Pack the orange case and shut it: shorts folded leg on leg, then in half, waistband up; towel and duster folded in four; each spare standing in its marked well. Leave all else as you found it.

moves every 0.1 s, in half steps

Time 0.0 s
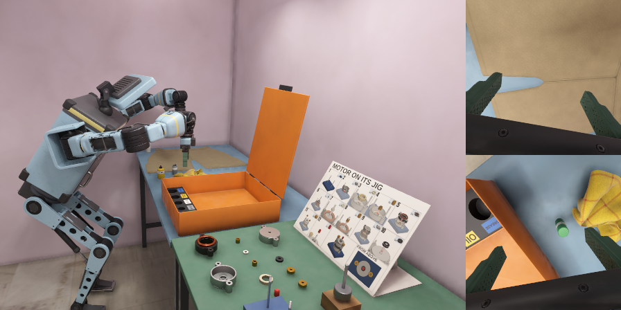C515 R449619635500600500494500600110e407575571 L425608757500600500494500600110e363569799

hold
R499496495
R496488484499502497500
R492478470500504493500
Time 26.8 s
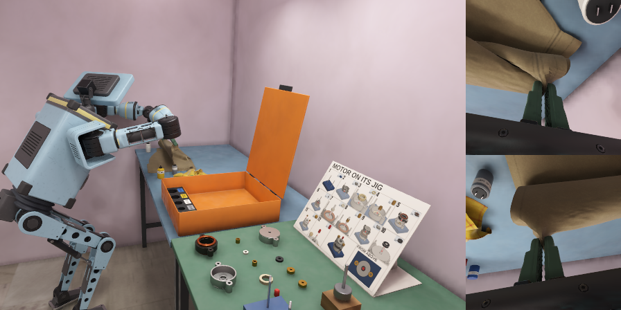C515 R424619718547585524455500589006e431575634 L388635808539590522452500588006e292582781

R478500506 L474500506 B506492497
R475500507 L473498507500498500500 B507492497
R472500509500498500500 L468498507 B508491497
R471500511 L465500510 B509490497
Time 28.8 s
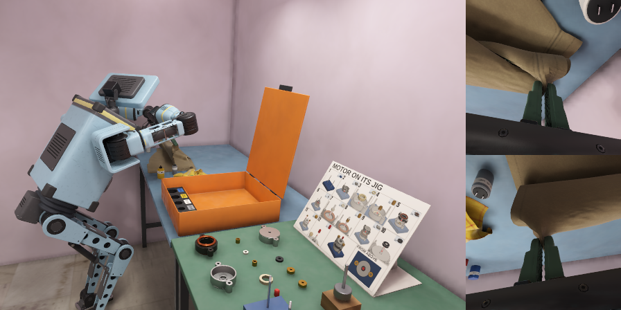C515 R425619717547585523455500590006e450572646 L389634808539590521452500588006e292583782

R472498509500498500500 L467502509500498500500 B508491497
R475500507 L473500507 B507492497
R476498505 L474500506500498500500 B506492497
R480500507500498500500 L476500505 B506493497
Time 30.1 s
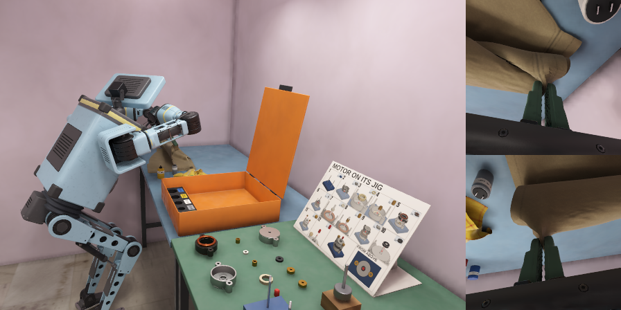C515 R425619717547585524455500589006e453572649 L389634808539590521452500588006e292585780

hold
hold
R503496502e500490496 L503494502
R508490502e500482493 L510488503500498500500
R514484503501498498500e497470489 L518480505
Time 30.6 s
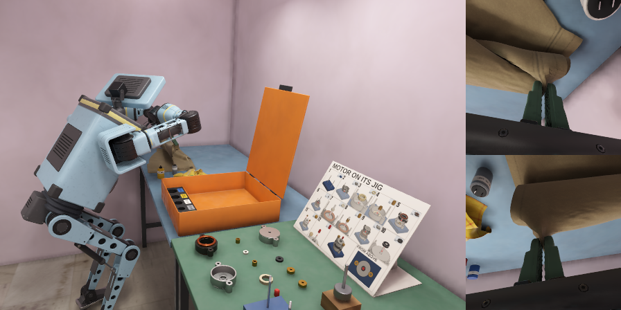C515 R426618717547585524455500589006e453570649 L390633808539590521452500588006e294585780

R520478505e499470486 L526474508501496498500
R524474507501498498500 L532470509501496498500
R527472509502498497500 L534468513501496498500
R530474508502498497500 L534468513501496498500
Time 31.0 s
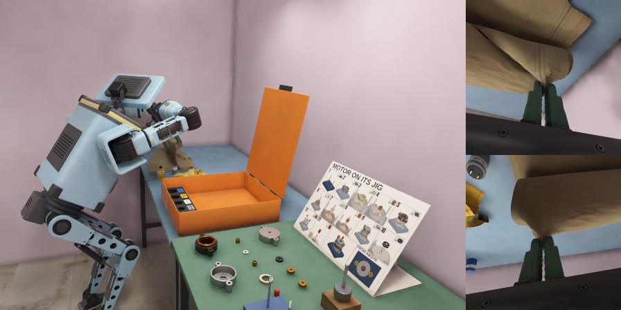C515 R430613719548584525454500589006e454566646 L396627810539589523450500586006e300582781

R532474509502498497500 L537470512501494498500
R532474509502498497500 L539470513503494499500
R532476509502498497500 L539472513503496499500
R532478509 L539476513501496498500
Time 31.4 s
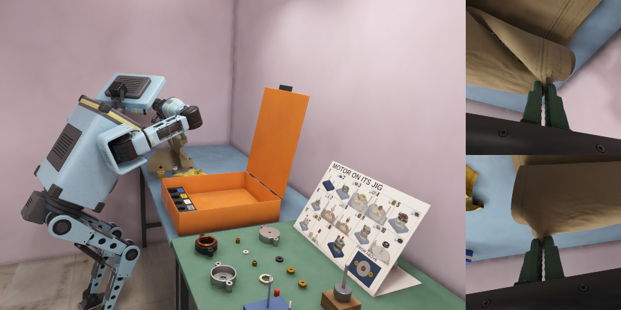C515 R437607721550582527453500588006e455564643 L404621813539589525447500585006e309580781

R532478509499498497500 L540478514
R532480509500498496500 L540480514501498498500
R534480508 L540480514504500498500e538486494
R536480509502500497500 L542482515504500498500e543484493
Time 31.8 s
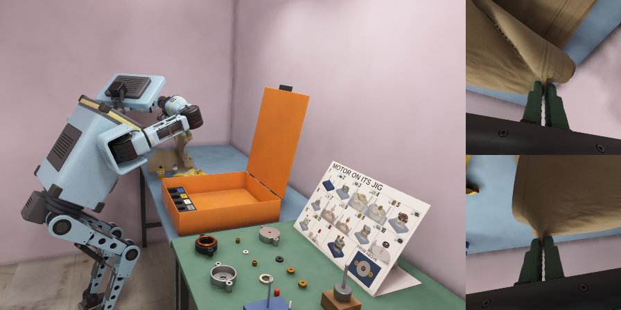C515 R444603723551581528452500587006e456563641 L413617816540588526446500584006e318577781

R536480509 L544482516
R536484509502500497500 L544486516501500498500
R536484509 L544486516
R532486509501500498500e500494496 L539486516
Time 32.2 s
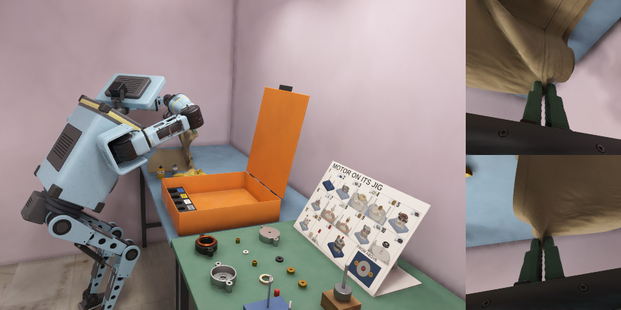C515 R452599725553580529452500588006e456563640 L423613820541587526446500584007e329576778

R528488507501500498500e500490493 L536488514502498497500
R522490506e500496496 L526494510
R514494503501500498500 L518498508
R506498501
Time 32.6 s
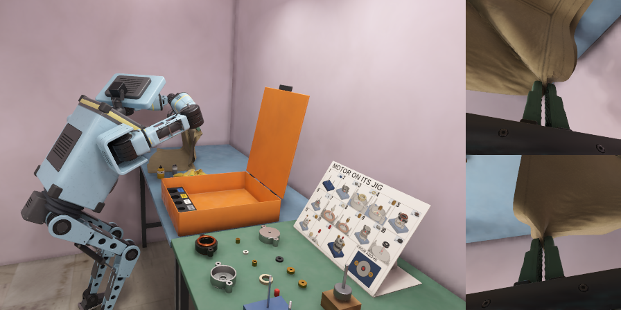C515 R457597727554579530452500587006e456562639 L429612822542587527446500584007e336576776

R503500499
L499498502
hold
hold
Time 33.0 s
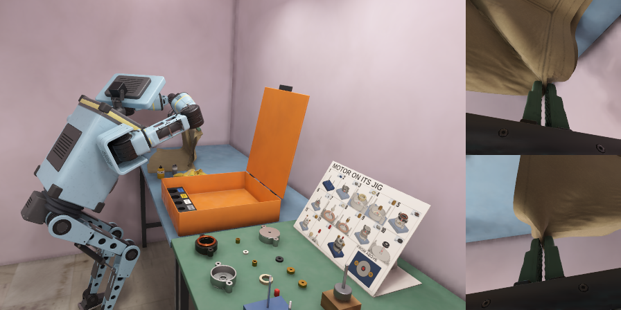C515 R457597727554579530452500587006e456562639 L429612822542587527446500584007e337576776

L500500500
hold
hold
R503506502 L500506500
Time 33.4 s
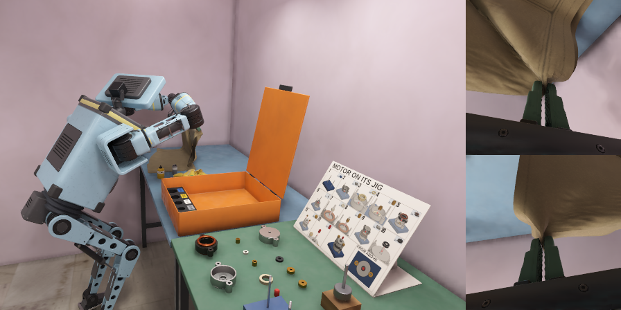C515 R457597727554579530452500587006e456562639 L429612822542587527446500584007e337576776

R507514504 L500512500
R512522507 L500522500
R514528508498500499500 L499528497
R511534509 L498532496
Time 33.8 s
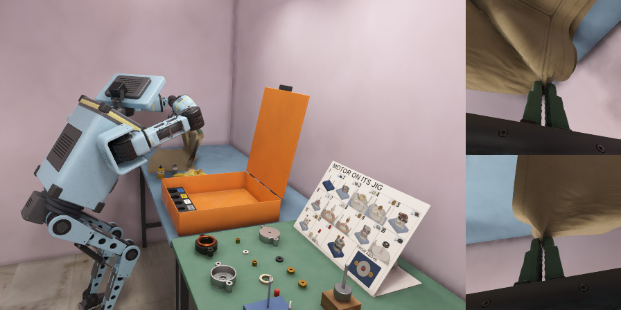C515 R460602728554579530452500588006e457565640 L429616822542586527445500584006e336578777

R509536508 L498534496502500501500
R504536505501502498500 L498532496
R497538501502502497500 L496528495501500498500
R490536497e503508499 L492528498501498498500e482504508
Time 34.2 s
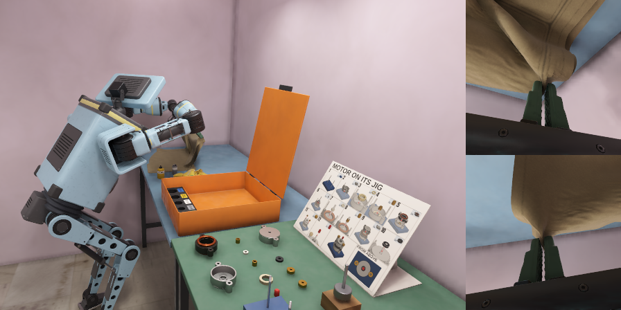C515 R461610729555578530452500588006e458569641 L428623821542586528445499584006e334581778

R485536494502502497500 L490528497501498498500
R481534494503502495500 L489524496501498498500
R474536492 L487526495501498498500
R471534490502500497500 L487524495502496497500
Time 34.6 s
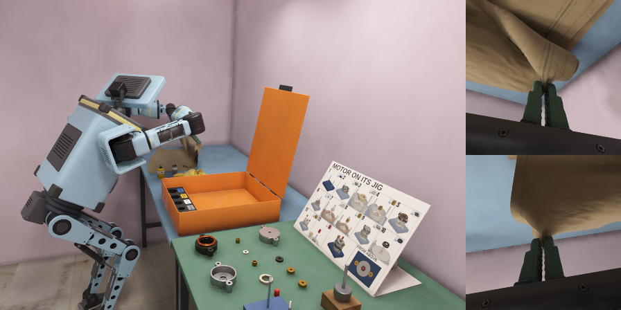C515 R457617728558576530453500588005e458572642 L426628820543585530444499583006e330582779

R469534489502502497500 L485522494
R467534488502502497500 L482522495501498498500
R466532487500502496500 L482522495501498498500
R466530487500502496500 L482522495501496498500
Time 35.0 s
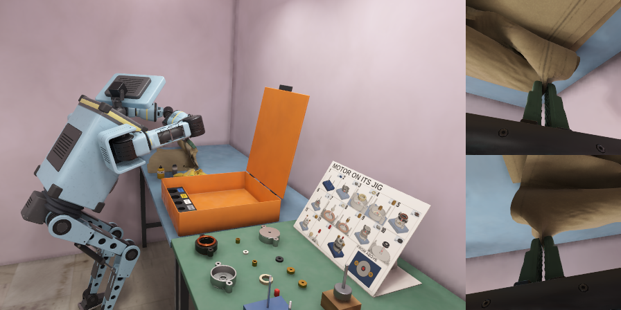C515 R450625725560574531454500589005e458575644 L423633819544584532442499582006e325584781

R464528486503500495500e491506516 L482520495
R464528486502500497500e491506516 L482518495501498498500
R466526487502502497500e491506516 L482518492502498497500
R467526488502502497500 L482516495502498497500
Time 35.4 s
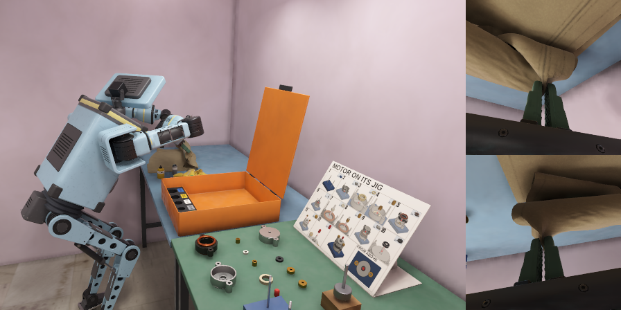C515 R442631723563571531455500589006e456576647 L419637817545583533441500581006e320586781

R467526488 L482518495501498498500
R470524488501500498500 L482514495501498498500
R467524488501500498500 L482516492501498498500
R466522487501500498500 L481516494501498498500e483500502
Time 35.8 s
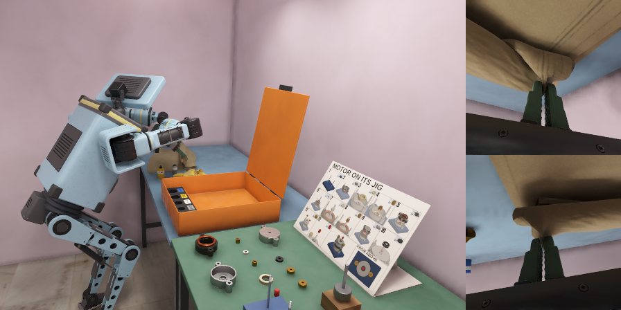C515 R435636720564570532455500589006e454579651 L415641816545582535440500580006e315587782

R466522487502502497500 L481516494501498498500
R466522487 L481512494501496498500
R466522487499500497500e483510522 L479514493
R464520486499500497500e476496526 L479514493501498498500
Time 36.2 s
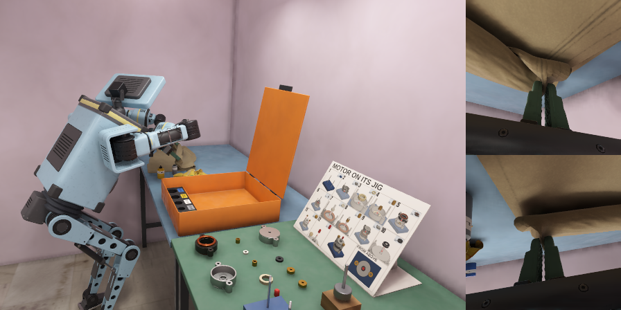C515 R428641717566568532456500590006e451582655 L411644814545581536438500579006e311588782

R461520487501500498500e473486526 L479514493501498498500
R461518487501500498500e471490527 L478512494501498498500
R462518485501500498500e471488527 L478510494501498498500
R462518485501502498500e465484529 L479510493501498498500
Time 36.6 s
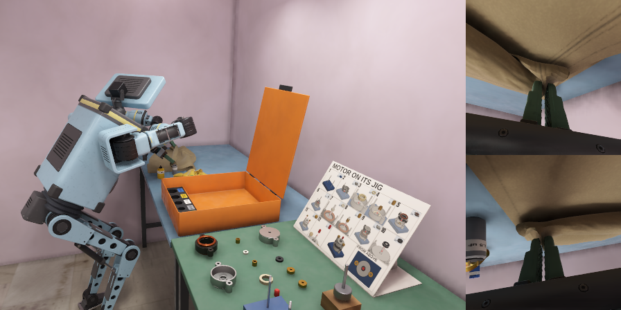C515 R420645715567567533456500590006e445580661 L406646812546580537437500578006e306589782

R462518485499502497500e468496528 L477512492503496499500
R461514484499500497500e469508526 L476510493
R462516483501500498500 L476510493501498498500
R462514485501500498500 L478506494501498498500
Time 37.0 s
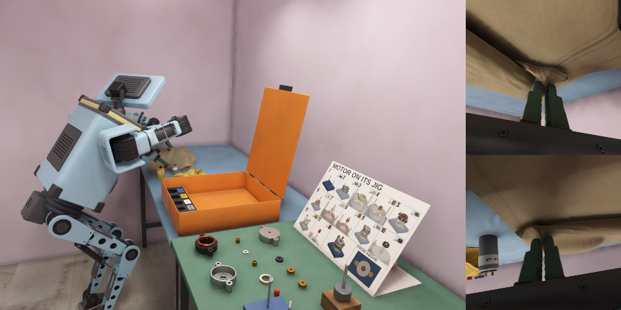C515 R411648711568565533456500590006e439580666 L401649810547579539436500577007e301590782

R467510488 L480508495
R475506491 L486506497501498498500
R483506493500502500495e493520508 L490504497
R491504495e498518503
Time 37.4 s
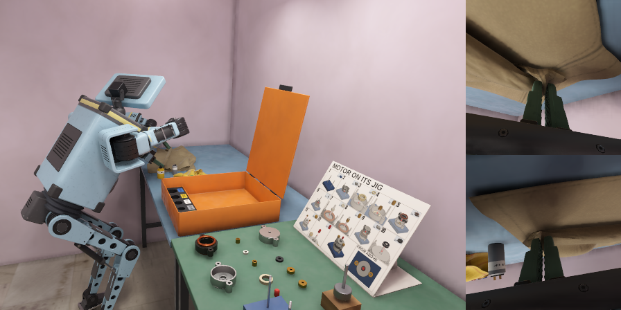C515 R406650709569565533457500590004e435584669 L398650809547579540435500576006e297591781

L498500499
hold
hold
hold
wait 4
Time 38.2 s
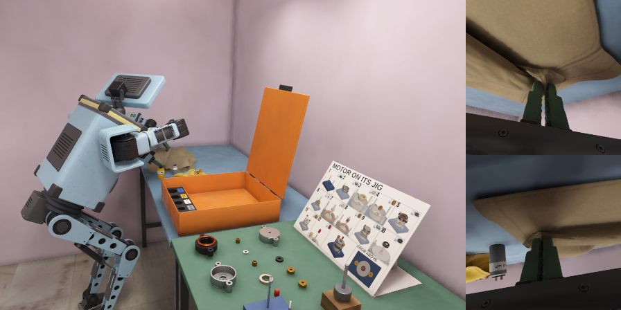C515 R406650709569565533457500590003e435585669 L397650809547579540435500576006e297591781

R497500498500498500500
R494500499 L497500501
R490500497499496502500e503510499 L496502500499500502500
R487500495496496502500e505516499 L494502499
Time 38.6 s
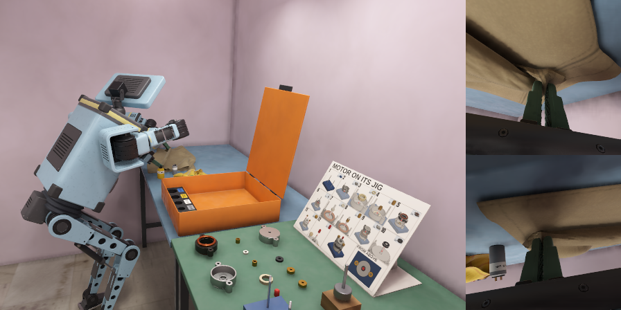C515 R404650709568565534455500589003e435586669 L397650809547579539435500576006e297591781

R485500494498496503500 L495502497498498503500
R482500495499494502500 L492502498
R480500495499494502500 L492502498
R481500494496494502500 L492502498499500502500
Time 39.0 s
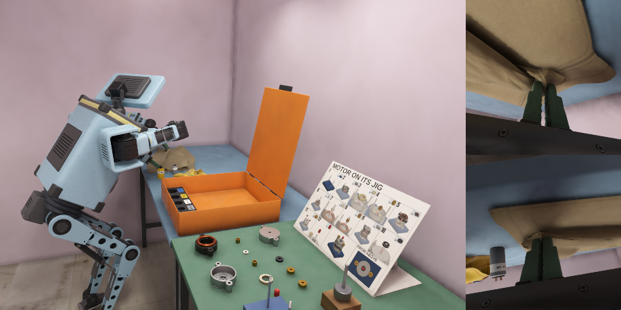C515 R401650708566566536452500588003e435587670 L396650808545580539435500576007e296591781

R481500494498494503500 L493502496498500503500
R482502495498494503500e499516502 L495502497
R481502494498494503500e502518501 L495502497499500502500
R481502494497492505500 L492502498498498503500
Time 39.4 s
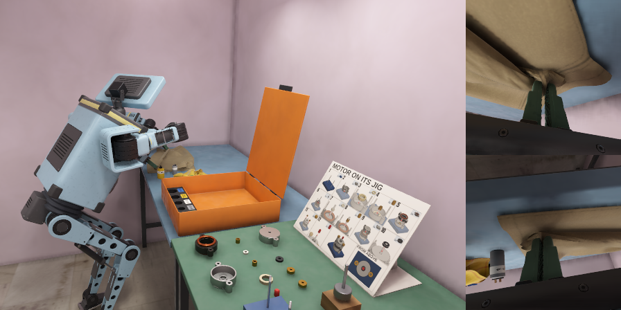C515 R396650706562569539447500585003e435590670 L394651807544581538435500576007e295591781

R481502494495492504500 L492500498
R482504495496494502500e499518502 L493502496499500502500
R482504495498494503500 L495502497499500502500
R484502496498496503500 L496502500
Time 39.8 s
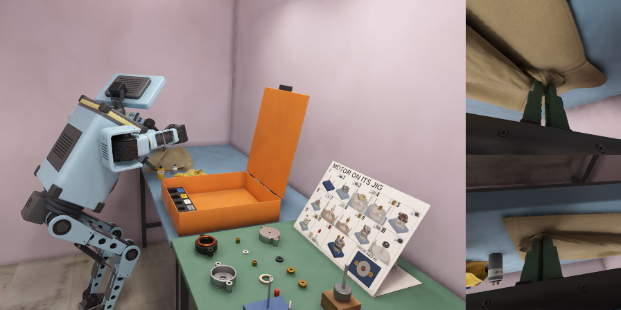C515 R393651706558571540443500582003e434592671 L393651806543583537435500576007e294591781

R488502498498496503500 L496500500499500502500
R492504498
hold
L500502500
hold
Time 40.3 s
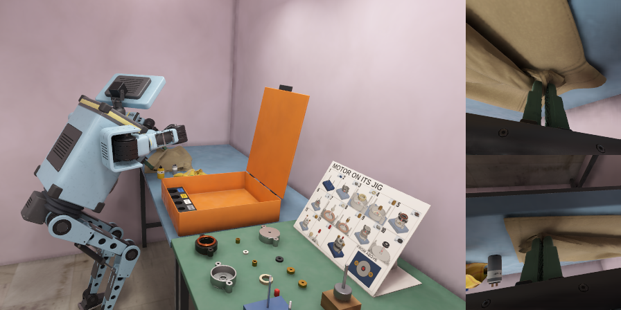C515 R391651705557571541442500581003e434592671 L392651806542583537435500576007e294591781

hold
R497500498499500502510 L499500502500498500505
R497500498499500502520 L499500502500498500517
R497500498e500506500
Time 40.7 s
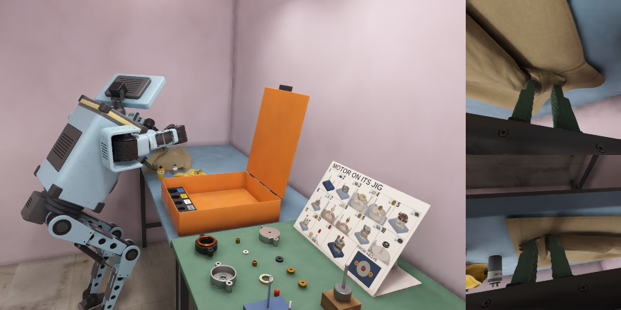C515 R391651705556572541442500581023e434593671 L392651806542583537434500575024e294591781

R498498499500500500518e501514498 L498498499500500500512
Re501512498
R500498500
hold
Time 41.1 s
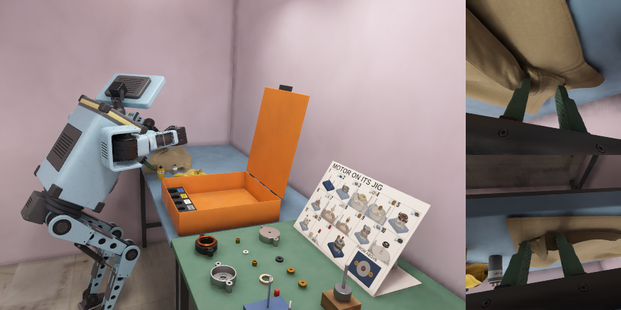C515 R391651705556572541441500581035e434594671 L392651806542583537434500575035e294591781

hold
R500500500
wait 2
R498494499499500502503 L498490499500500500503
R498488499499500502509 L498480496500500500509
R498490499 L496470495
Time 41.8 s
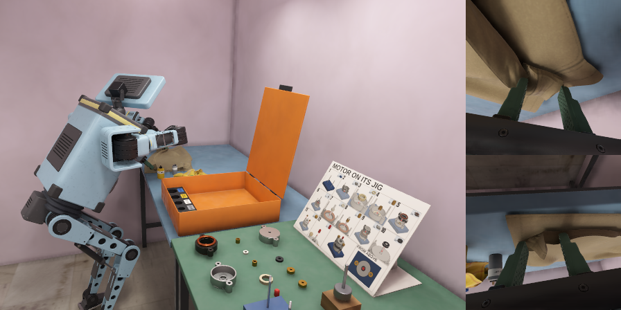C515 R390650705556572540441500581044e434594671 L392649806542583537434500575044e293590781

L496466495
L498478496
hold
hold
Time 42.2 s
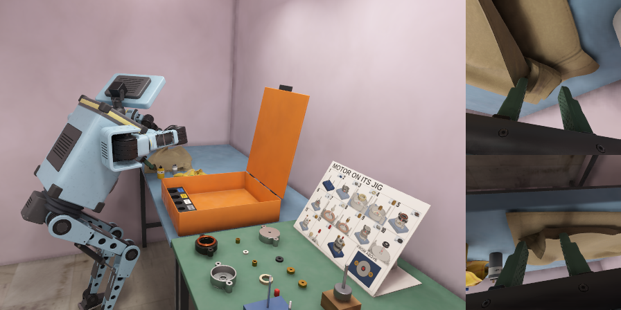C515 R390649705556572540441500581044e434594671 L391644805542583537434500575044e292589780

hold
L500498500
L498496499499500502513
L495486497498500503500
L491476492494500506500
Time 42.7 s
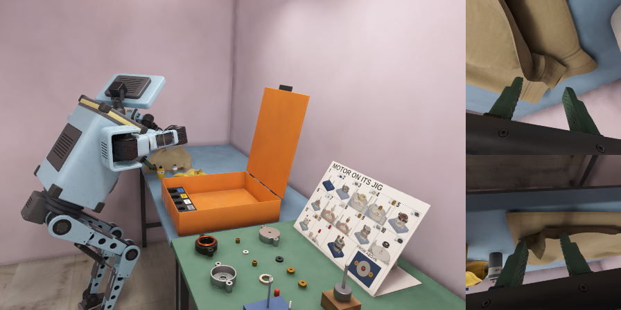C515 R390649705556572540441500581044e434594671 L391643805541584536434499575057e292589780

Re500500500 L486464488491502508494e501478498
L489454482489502512496
L500446472490506513500
L511446460493512512503
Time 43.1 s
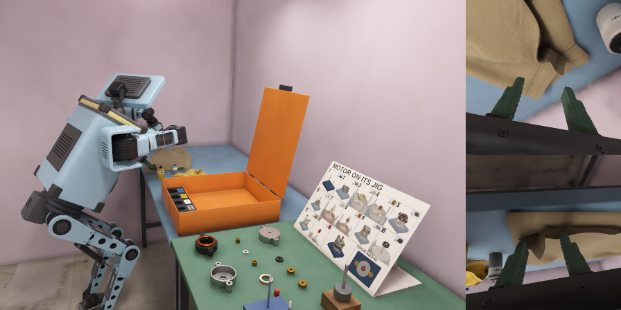C515 R390649705556572540441500581044e434594671 L389633801535589529436500577053e293584780

L519448451494514510500
L525452440492514509503
L529458434492514509500
L530468432495514509500e544472500
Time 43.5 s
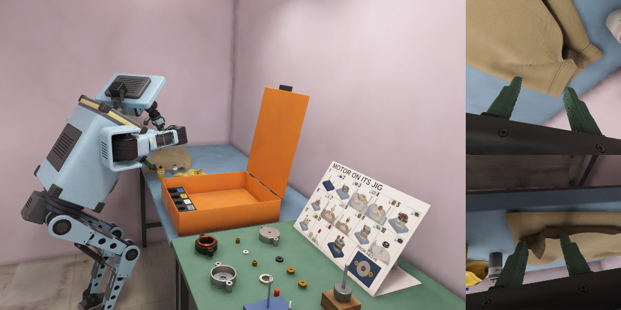C515 R390649705556572540441500581044e434594671 L394623788531593521445500583059e301579781

L530482434496514507500e542476499
L528490438497514505503e540480498
L530494439497514505500
L533494438498512503500
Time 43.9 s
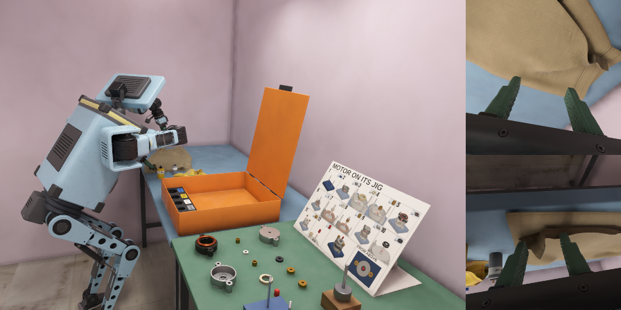C515 R390649705556572540441500581044e434594671 L401620775529594516454499589062e310574780

L533496438498512503500
L535496439499514502503
L537496438499514502500e549484491
L538498437498514503500e553482489
